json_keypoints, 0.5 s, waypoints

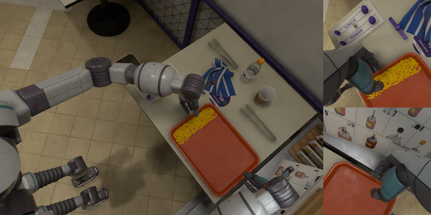R 876 -422 869, -7 58 -81, 11 -80 -59, 32, tips 21 31 153, 34 84 154, 9 84 154. L 821 -14 874, 6 -59 -80, 8 -80 60, 32, tips 21 -32 153, 33 -84 155, 9 -84 155. Base. Camera 488 -218 1884, 19 28 -94, 87 -49 3
{"right": {"points": [884.2, -492.1, 966.1, 873.0, -401.1, 884.3, 878.6, -443.2, 853.5], "thumb": [21.5, 31.5, 153.3], "index": [33.6, 84.4, 154.2], "middle": [9.3, 84.3, 154.2]}, "left": {"points": [814.3, 56.8, 970.2, 823.7, -35.2, 889.3, 819.3, 6.5, 858.2], "thumb": [21.1, -31.6, 153.4], "index": [33.4, -84.2, 154.5], "middle": [8.7, -84.3, 154.7]}, "base": [0.0, 0.0, 0.000]}

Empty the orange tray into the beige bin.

{"right": {"points": [883.9, -496.5, 963.1, 872.2, -406.9, 880.0, 877.4, -449.5, 849.9], "thumb": [21.6, 31.4, 153.4], "index": [33.6, 84.7, 154.8], "middle": [9.6, 84.4, 154.4]}, "left": {"points": [815.4, 53.5, 965.5, 825.3, -36.9, 882.9, 820.4, 5.5, 852.5], "thumb": [21.2, -31.4, 153.5], "index": [34.1, -84.6, 154.9], "middle": [8.7, -84.5, 154.7]}, "base": [0.1, 0.0, 0.000]}
